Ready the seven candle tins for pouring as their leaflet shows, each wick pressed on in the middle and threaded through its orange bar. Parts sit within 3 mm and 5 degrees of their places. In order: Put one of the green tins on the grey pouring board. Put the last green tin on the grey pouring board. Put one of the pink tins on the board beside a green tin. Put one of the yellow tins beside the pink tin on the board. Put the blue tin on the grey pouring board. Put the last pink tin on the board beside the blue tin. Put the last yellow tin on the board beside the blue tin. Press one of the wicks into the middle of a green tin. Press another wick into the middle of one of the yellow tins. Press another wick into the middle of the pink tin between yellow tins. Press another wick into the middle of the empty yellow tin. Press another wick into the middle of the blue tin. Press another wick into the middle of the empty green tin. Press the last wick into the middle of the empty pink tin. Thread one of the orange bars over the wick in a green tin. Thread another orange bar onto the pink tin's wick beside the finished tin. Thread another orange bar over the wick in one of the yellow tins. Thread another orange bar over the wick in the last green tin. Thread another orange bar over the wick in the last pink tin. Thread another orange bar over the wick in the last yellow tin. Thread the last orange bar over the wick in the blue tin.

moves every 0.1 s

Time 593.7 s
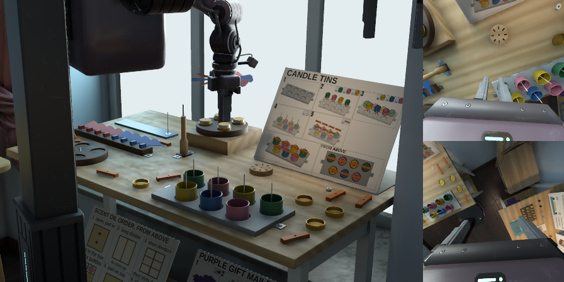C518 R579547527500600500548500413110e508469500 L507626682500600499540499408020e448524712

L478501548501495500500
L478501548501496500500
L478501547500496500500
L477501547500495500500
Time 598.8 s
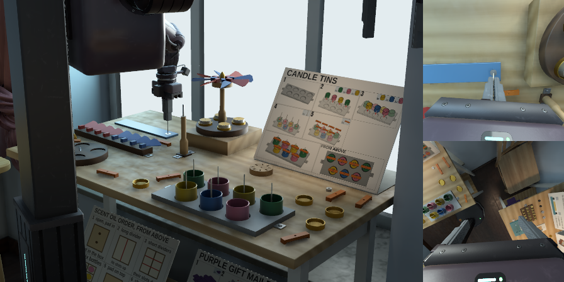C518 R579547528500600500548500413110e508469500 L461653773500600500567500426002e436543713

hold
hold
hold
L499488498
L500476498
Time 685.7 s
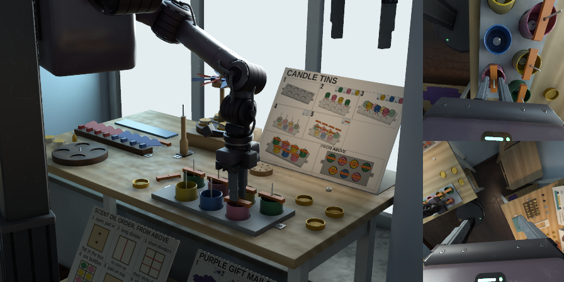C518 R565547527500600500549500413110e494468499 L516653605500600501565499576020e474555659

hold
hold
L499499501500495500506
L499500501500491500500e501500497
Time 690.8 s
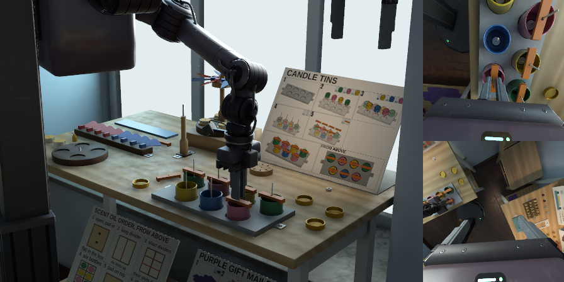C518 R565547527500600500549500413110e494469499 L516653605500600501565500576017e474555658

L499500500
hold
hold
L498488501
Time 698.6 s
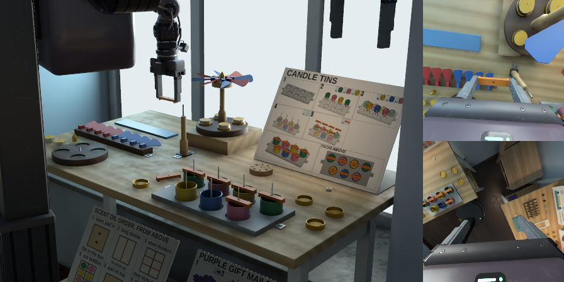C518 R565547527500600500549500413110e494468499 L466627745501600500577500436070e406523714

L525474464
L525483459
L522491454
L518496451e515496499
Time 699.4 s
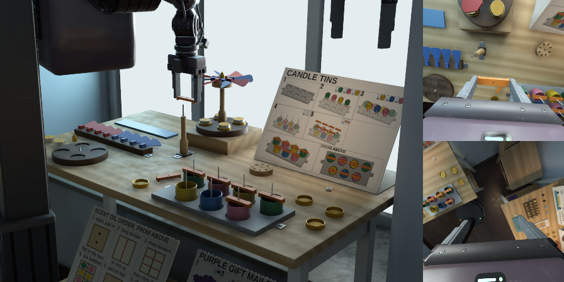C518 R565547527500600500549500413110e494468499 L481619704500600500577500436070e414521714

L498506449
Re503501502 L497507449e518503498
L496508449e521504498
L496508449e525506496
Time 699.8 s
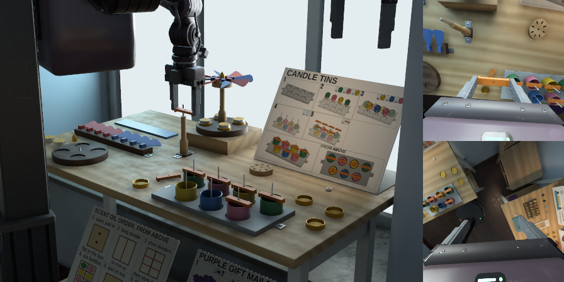C518 R565547527500600500549500413110e494469499 L481622682500600501577500436070e421523713

L496509449e530508493
L496511449e532510492
L497512449499501500500e535513488
L498513450e538513484
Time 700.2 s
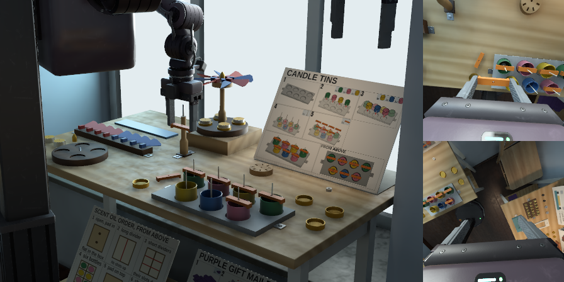C518 R565547527500600500549500413110e494469499 L480627659500600500576500435070e436528709

L500515451
L501518453
L501522457
L502523463500500499500
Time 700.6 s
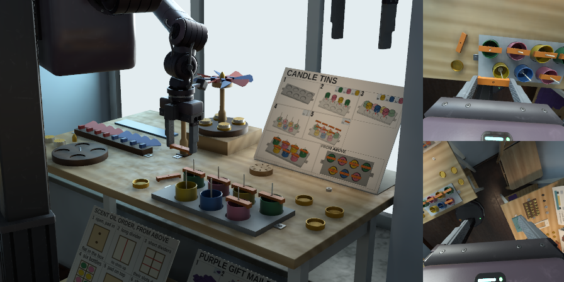C518 R565547527500600500549500413110e494469499 L481636638499600500576501435070e453536699

L501520476
L500515487
L499508495
hold
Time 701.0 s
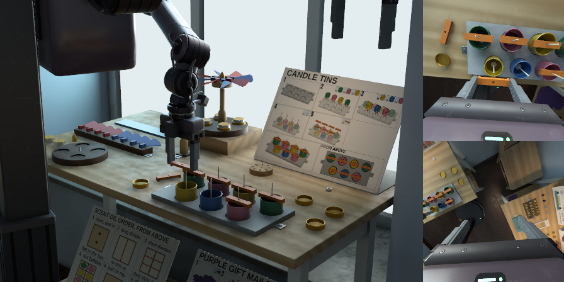C518 R565547527500600500549500413110e494469499 L482642630500600500576500435070e458542693

hold
hold
hold
L499500500
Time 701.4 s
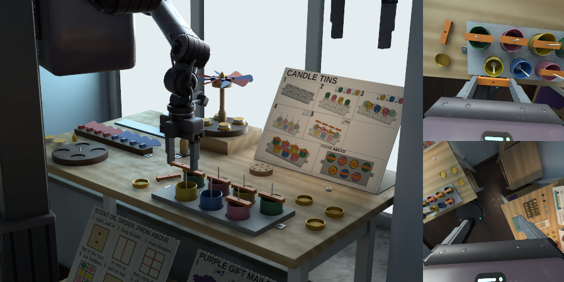C518 R565547527500600500549500413110e494469499 L482642630500600500576500435070e458542693

hold
L498501501
hold
hold
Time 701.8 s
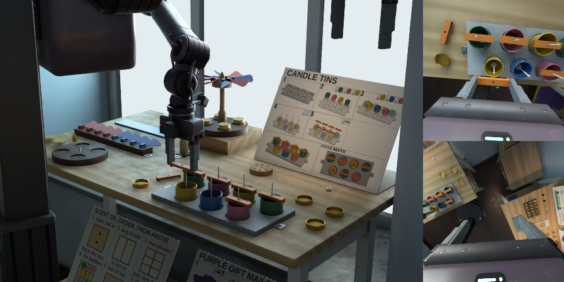C518 R565547527500600500549500413110e494469499 L482643630500600500576500435070e458542693

hold
L502499504
L504499507
L504501506
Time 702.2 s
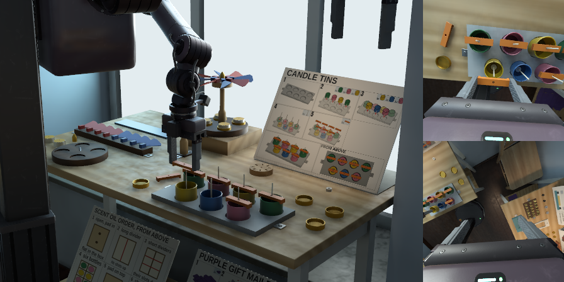C518 R565547527500600500549500413110e494469499 L483643632500600500576500435070e457542693

L502503504
L500504502
L499504500
L499504500
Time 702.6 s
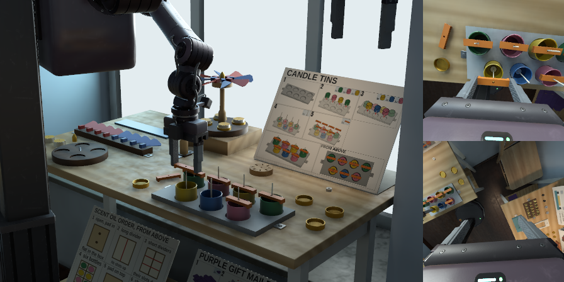C518 R565547527500600500549500413110e494469499 L484645633500600500576500435070e457543693

L499505500
L499505500
L499505501
hold
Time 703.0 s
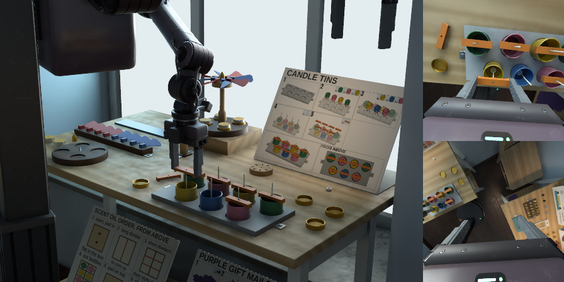C518 R565547527500600500549500413110e494469499 L484647633500600500576500435070e457544693

L498500500
hold
hold
hold
hold
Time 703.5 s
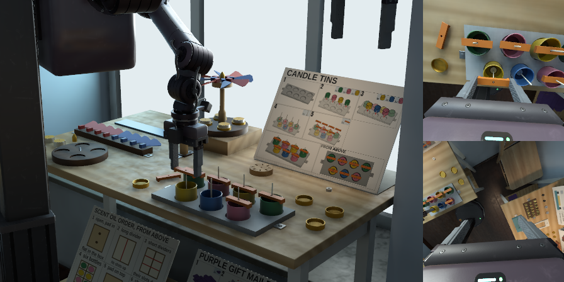C518 R565547527500600500549500413110e494469499 L484647633500600500576500435070e457544693

L499506501
L499512501
L498515501
L499515501
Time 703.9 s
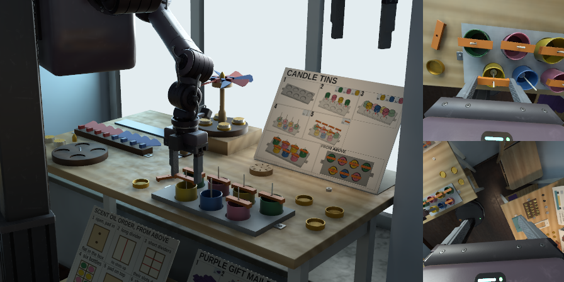C518 R565547527500600500549500413110e494469499 L484653633500600500576500435070e457546692

L499512500
L498508500500500500510e503502497
L498503500500500500505
hold
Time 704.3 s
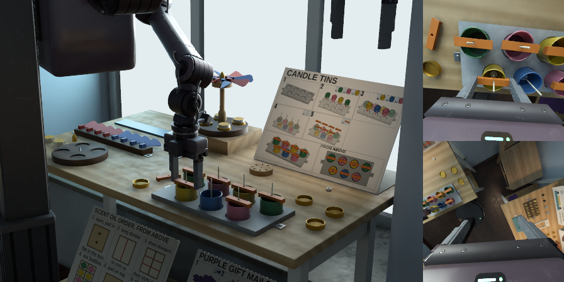C518 R565547527500600500549500413110e494469499 L484656633500600500576500435075e457548691

hold
L499500501
hold
hold
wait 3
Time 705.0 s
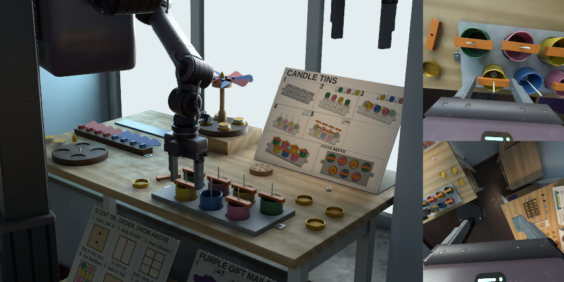C518 R565547527500600500549500413110e494469499 L484656633500600500576500435075e457548691

L499493500
L499487500500500500460
L499490500500500500460
L498497500500500500460
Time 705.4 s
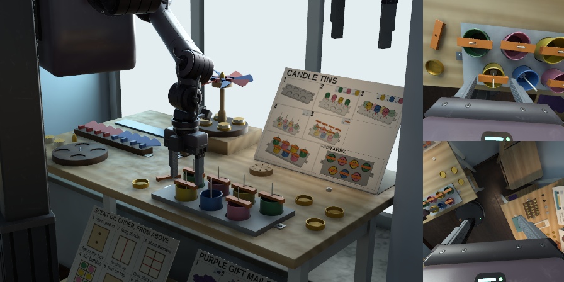C518 R565547527500600500549500413110e494469499 L484652633500600500576500435075e457546692

hold
L499500501500500500460
L499499501500500499460
L499499500500500499470
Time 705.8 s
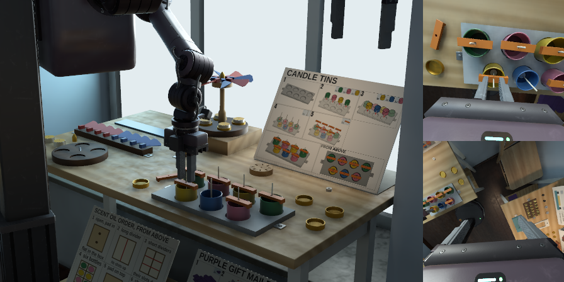C518 R565547527500600500549500413110e494469499 L484652633500600500576500435016e457546692

hold
hold
hold
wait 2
L499498501
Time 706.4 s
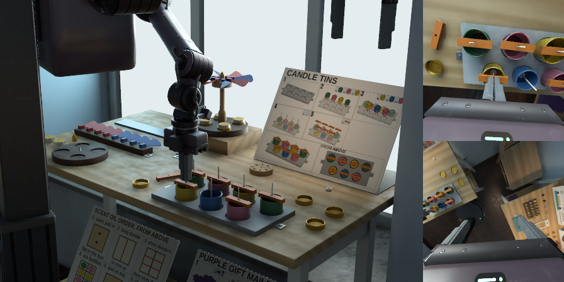C518 R565547527500600500549500413110e494469499 L484652633500600500576500435002e457546692

hold
L498501500
L498504500
L499504500
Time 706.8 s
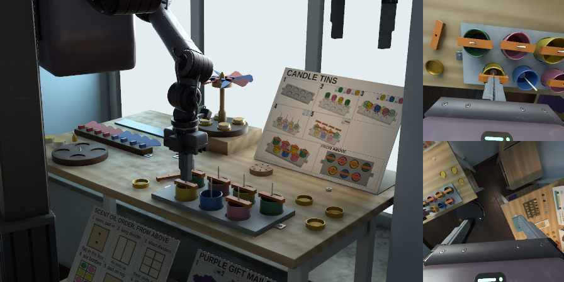C518 R565547527500600500549500413110e494469499 L484652633500600500576500435002e457546692

L499504501500500500518
hold
hold
hold
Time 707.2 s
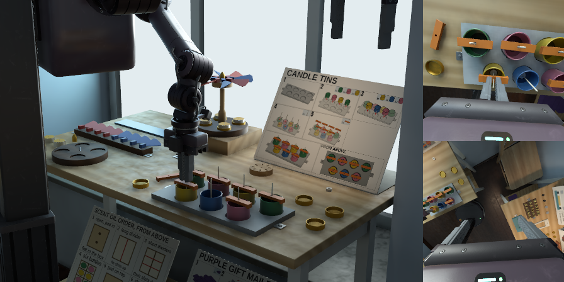C518 R565547527500600500549500413110e494469499 L484653633500600500576500435016e457547692

L499500500
hold
hold
hold
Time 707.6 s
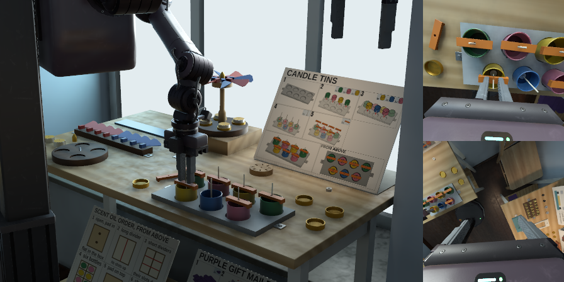C518 R565547527500600500549500413110e494469499 L484653633500600500576500435020e457547692

hold
hold
hold
hold
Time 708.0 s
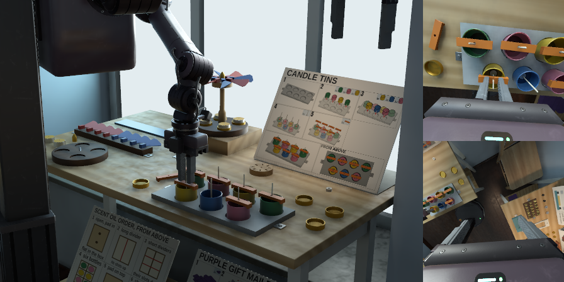C518 R565547527500600500549500413110e494469499 L484653633500600500576500435020e457547692

L498490500
L498481500500500500506
L498475501500501500500
L498473503500502500500
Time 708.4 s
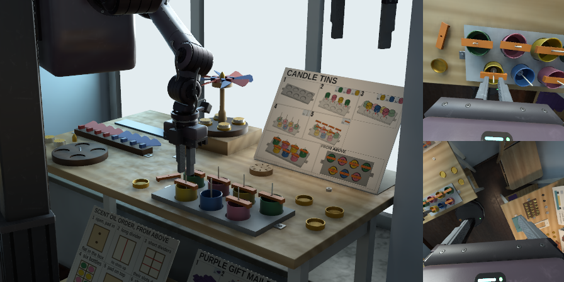C518 R565547527500600500549500413110e494469499 L484646633500600500576500435020e457543693

L495475511500504500500
L490481520500507500500
L485492530500508500500e477485521
L482504537500509500500e471488522
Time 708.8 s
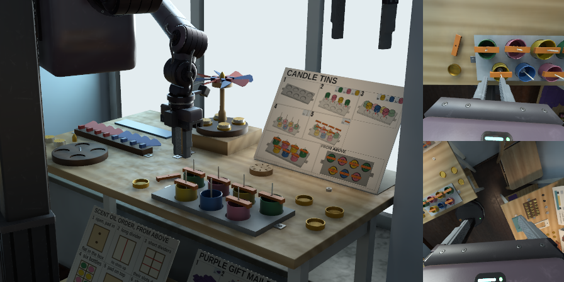C518 R565547527500600500549500413110e494469499 L480638641500600500569500428026e450536701

L482513539499510500500
L483519540500510500500
L485522540500511500500
L487523539500511500500
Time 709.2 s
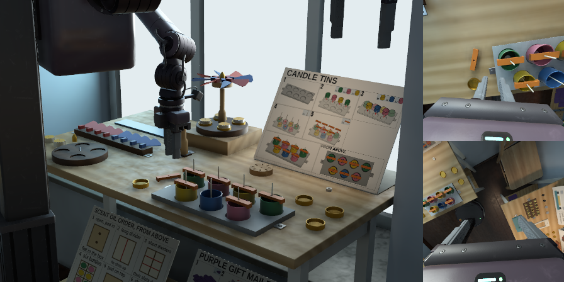C518 R565547527500600500549500413110e494469499 L473646659500600500557500418026e435535708

L490523536500510500500
L492522531500509500500e481509504
L494518521500506500500
L496514512500504499500
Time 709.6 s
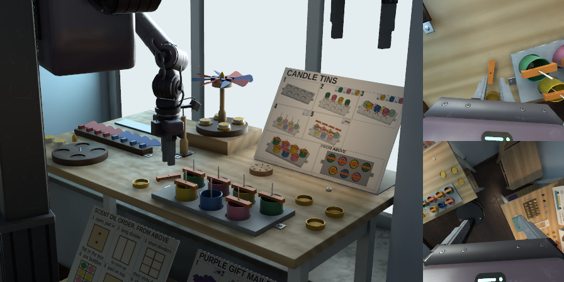C518 R565547527500600500549500413110e494469499 L470656672500600500546500411026e427538710

L498507506
hold
hold
hold
hold
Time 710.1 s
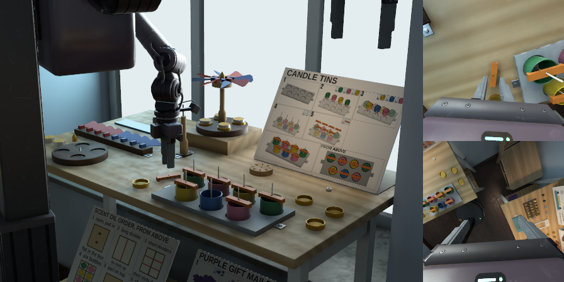C518 R565547527500600500549500413110e494469499 L469658674500600500544500410026e426538711

L499511500
L499521499
L498520499
L499514500500501500500
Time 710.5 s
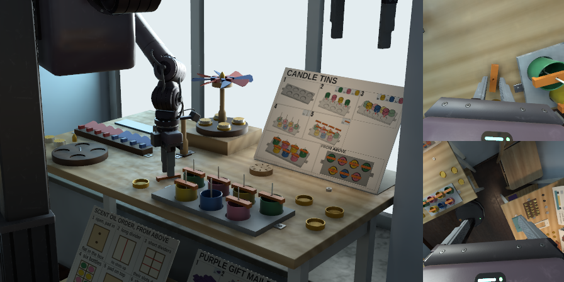C518 R565547527500600500549500413110e494469499 L469665674500600500544500410026e428542709

L499507500
hold
L499500500
L499500500500500500486
hold
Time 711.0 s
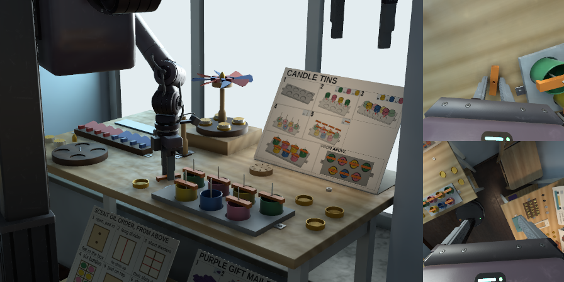C518 R565547527500600500549500413110e494469499 L469667674500600500544500410026e429543708

hold
hold
hold
hold
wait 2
